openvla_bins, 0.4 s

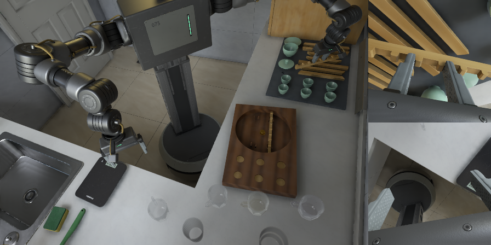R -196 119 862, 16 61 78, -92 37 -10, 110. L 708 -333 1271, 11 36 93, -97 25 2, 41. Base. Camera 1010, -16 -61 -78

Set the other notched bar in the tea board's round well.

128 128 128 128 128 128 255 75 192 89 120 97 87 84 128 128 128
